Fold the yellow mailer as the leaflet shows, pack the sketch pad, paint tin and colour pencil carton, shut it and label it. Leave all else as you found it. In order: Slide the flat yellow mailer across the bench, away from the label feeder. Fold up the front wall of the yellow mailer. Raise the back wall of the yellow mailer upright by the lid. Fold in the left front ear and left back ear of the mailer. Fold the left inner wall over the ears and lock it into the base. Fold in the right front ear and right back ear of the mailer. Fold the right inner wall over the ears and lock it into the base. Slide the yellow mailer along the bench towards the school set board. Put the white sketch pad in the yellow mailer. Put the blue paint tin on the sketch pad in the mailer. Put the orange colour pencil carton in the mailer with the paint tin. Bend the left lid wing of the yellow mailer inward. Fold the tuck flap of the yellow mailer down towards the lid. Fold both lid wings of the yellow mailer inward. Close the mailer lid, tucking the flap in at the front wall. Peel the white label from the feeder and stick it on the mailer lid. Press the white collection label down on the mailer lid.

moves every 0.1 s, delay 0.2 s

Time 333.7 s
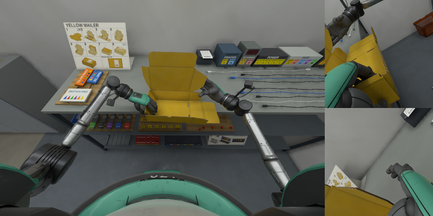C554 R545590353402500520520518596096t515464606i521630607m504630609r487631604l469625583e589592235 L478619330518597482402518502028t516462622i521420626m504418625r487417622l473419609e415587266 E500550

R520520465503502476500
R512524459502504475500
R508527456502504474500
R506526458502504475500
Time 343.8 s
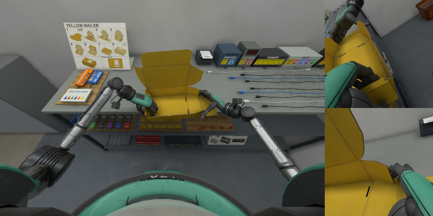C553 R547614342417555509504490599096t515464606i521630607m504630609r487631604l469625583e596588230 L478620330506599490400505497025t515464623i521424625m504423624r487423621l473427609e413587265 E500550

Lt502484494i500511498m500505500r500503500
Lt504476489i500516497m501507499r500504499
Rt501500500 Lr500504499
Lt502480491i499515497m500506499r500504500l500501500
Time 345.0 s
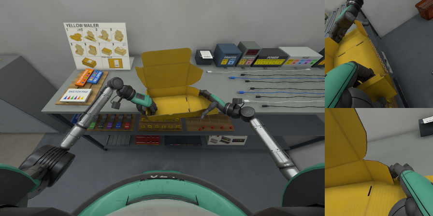C553 R547614342417555509504490599096t515464606i521630607m504630609r487631604l469625583e596588230 L478620330505599490400505497011t516457621i521431625m504430624r488430621l472429609e413587265 E500550

hold
hold
R499498500500499500500t500505505i501500500m500495504r500494505l501496505
R498497499499499500500
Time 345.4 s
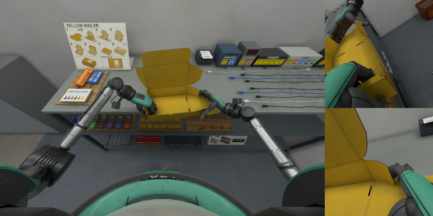C553 R547614342417555509504490599096t515464606i521630607m504630609r487631604l469625583e596588230 L478620330505599490400505497011t516457621i521431625m504430624r488430621l472430609e413587265 E500550

R497496499498499500500m500495504r500494505l501495505
R497496499t500503502m500495504r500495504l501495505
R497496500498499500500t500502502m500501500r500496503
R497496500t500503502
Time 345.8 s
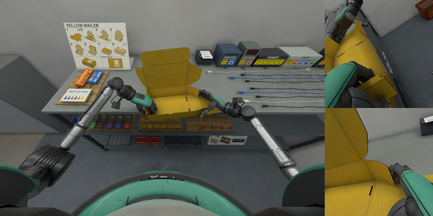C553 R546613342417555508503492600096t515468611i521630607m504626612r487625609l471621589e597587230 L478620330505599490400505497011t516457622i521431625m504430625r488431621l472430609e413587265 E500550

R497495500498499500500i499500500
R497496499t500503501
R497498499499499500500t500502502m500499501r500501499l500501499 L501501501496500499500
Rt500502501i500496502m500497501 L501502502492500498500t501481491i500515496m501506498l500501500
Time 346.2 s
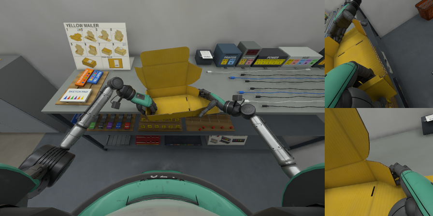C553 R545611342417555506503494600096t515471613i521630606m504626612r487621612l471617592e598586231 L478620330505599490400505497011t516457622i521431625m504430624r488431621l472430609e413587265 E500550

L502502502490500498500
Rt501501501m500497501 L502502502490500498500
Rt501502501i501499501 L502503502490500498500
Rr500500501 L502504502490500497500
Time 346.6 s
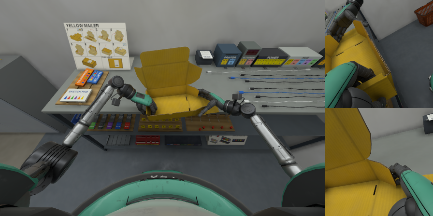C553 R545611342417555504502495600096t514473614i520628607m504625613r487622611l471618591e598586232 L479620330508598481400507497011t516457622i521431625m504431624r488431620l473431609e415587268 E500550

Ri500499501 L502505502490500498500
L502506502489500498500
R501500501 L503507502489500498500
L503509502489500498500t502478489m500504499l500501500
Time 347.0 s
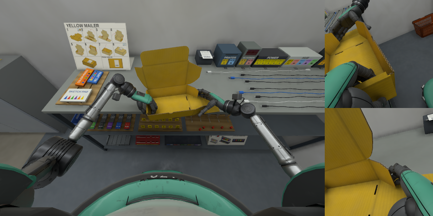C553 R545611342417555504502495600096t516475615i521628608m503624613r487623612l471618591e598586232 L479620331511594469401510496010t516457622i522432625m505432624r488431620l472431609e419585272 E500550

L501509501491499499500
Rt500499500l500500501
hold
L499510499
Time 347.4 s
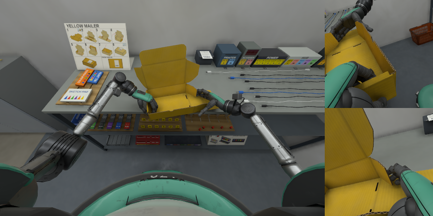C553 R545610342417555504502494600096t516475615i520628608m504624613r487622612l471618591e598586233 L480620332513591461401512496010t517457622i522432625m505432624r488432620l472432609e421584276 E500550

Rt500501500i501498502m500499501r500499500
Rm500498501
hold
hold
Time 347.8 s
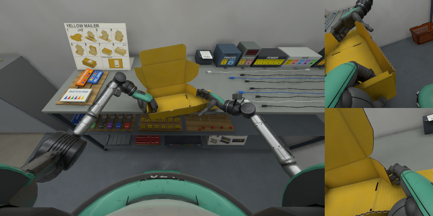C553 R545610342417555505502494600096t516474615i521627608m504623614r487622612l472617592e598586233 L480620332513592462401512496010t517457622i522433625m505432624r488432620l472432609e421584276 E500550

hold
R499501503i500499501
hold
hold
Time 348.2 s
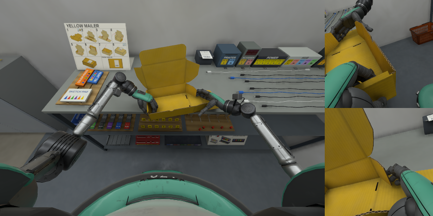C553 R545610342417555505502494600096t516476615i521627609m504622614r487621612l472617593e598586232 L480620332513592462401512496009t517457622i522432625m505432624r488432620l472432609e421584276 E500550

R499501502
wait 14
R499501502
R498499506499498498500t499498499i500499500m500501499r500501499
R497497511499496497500t499493496i500501499m500504497r500505496l499503497
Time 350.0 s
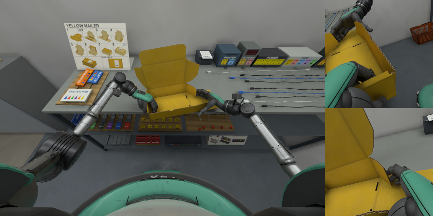C553 R545611342417555505502494600096t516476615i521627610m504622614r487621612l472617592e598586233 L480620332513592462401512496009t517457622i522432625m505432624r488432620l472432609e421584276 E500550

R497495514499495497500t500490493i500503498m500507495r500508494l498507493
R497495514499495497500t500490492i500503498m500507495r500508493l498506494 L499509499
R497495514499495496500l499504495
R497495514500495496500r500502498l499503496
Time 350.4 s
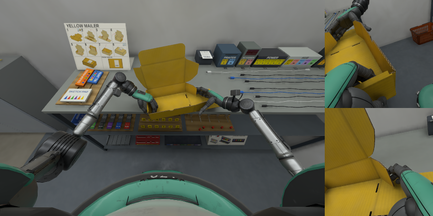C553 R544609345418558501497495600096t515469612i521628608m504626611r487626609l471620590e598586238 L480620332513591462401512495009t517456622i522432625m505432624r488432620l472432609e421584275 E500550

R494495512499496497500t500499498
R490496509499497498500
R487497506499497498500
R486499504499497498500
